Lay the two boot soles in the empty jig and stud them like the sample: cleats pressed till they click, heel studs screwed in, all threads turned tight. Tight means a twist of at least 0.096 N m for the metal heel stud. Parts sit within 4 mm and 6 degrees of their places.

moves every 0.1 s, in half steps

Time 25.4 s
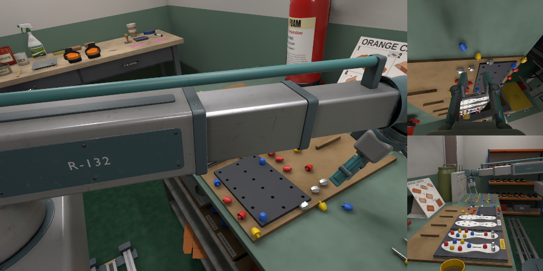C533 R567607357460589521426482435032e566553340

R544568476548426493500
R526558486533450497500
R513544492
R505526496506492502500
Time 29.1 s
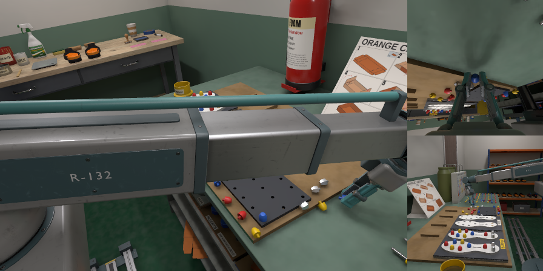C533 R571620357457589517454495412017e571565342

R447464563459502483500
R445472567457502482500
R442478567459500478500
R442482570460500477500
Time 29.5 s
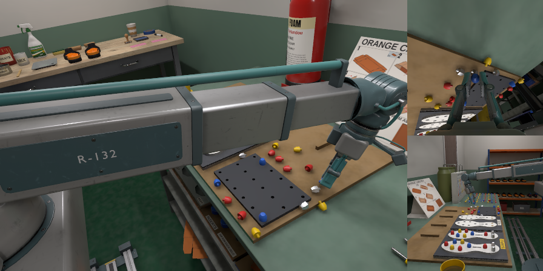C533 R562615368467594495452478415017e557558362

R441484572463500473500
R440488573464500472500
R440490573466498471500
R440492573468496469500
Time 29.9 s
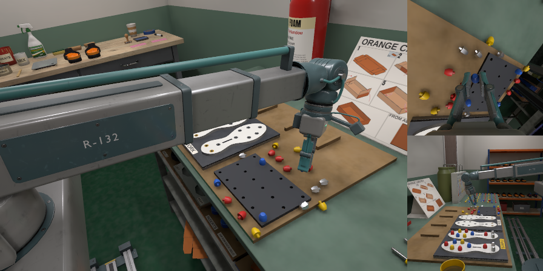C533 R551612381483595473447468421017e540555383

R440492573470496466500
R439494575472496463500
R439494575475496462500
R440496573477494461500
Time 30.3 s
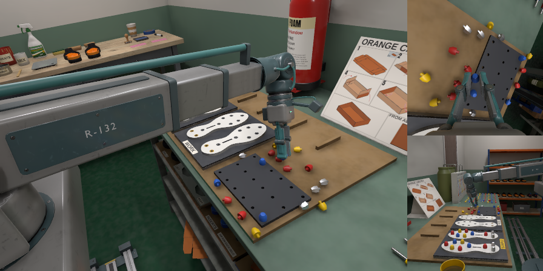C533 R541611393504590457442467425017e520556401

R442498574481492459500
R442498574484492459500
R442500574485492457500
R442500574488490456500
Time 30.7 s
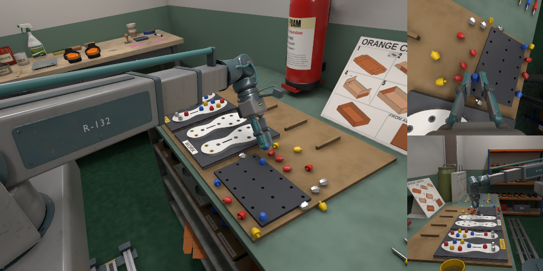C533 R531611406527581448438473426017e500560416

R442502574491488456500
R442502574493488455500
R442506574495486456500
R444508575497486457500
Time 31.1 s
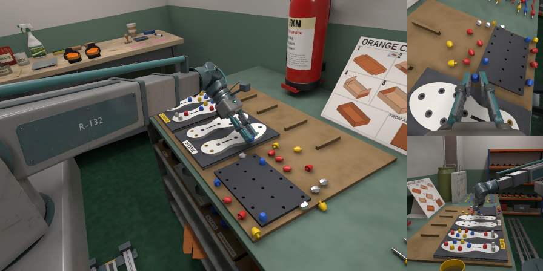C533 R521611419551568447438486423017e480567428

R446512572500486460500
R449514567501486462500
R460516550500488474500
R473518535499492487500
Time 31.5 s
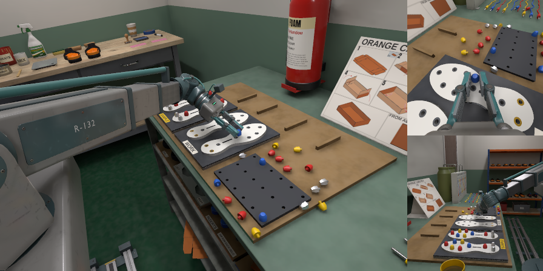C533 R512613431569554452443499418017e464576436

R486514517499496497500
hold
hold
hold
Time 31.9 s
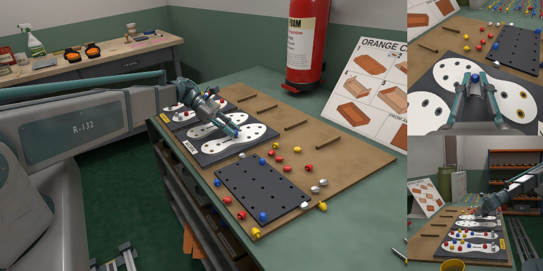C533 R510615433571553453444500417017e462578437

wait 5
R500502500
R500506500
R500508500
R500510500
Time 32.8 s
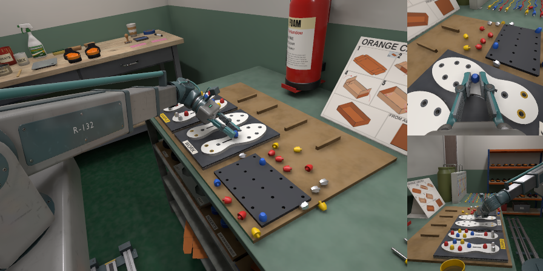C533 R510616433571553453444500417017e462579437

R500510500
R500510500
hold
hold
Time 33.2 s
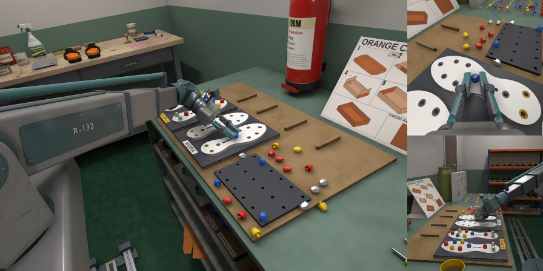C533 R510617433571553453444500417017e462580437

hold
R500502500500500500510
R500502500500500500509
hold
R500502500
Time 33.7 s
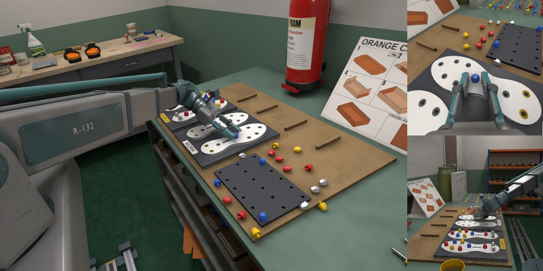C533 R510617433571553453444500417026e462580437

hold
hold
R500496500505500508500
R501488498513500520500
R503478499521500533500
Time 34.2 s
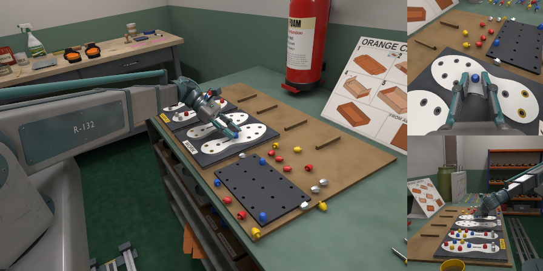C533 R510616433567559455444500417026e463578437

R504474498525500538500
R503474499527500539500
R504474498527500539500
R503480499527500539474
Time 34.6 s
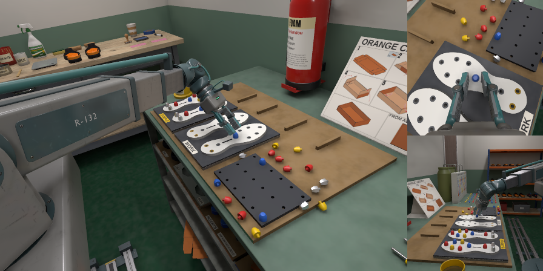C533 R511612433551579466444500417026e471564431

R504488498526500541500
R504496498528500542500
R504500498529500540500
R502502497527500539500
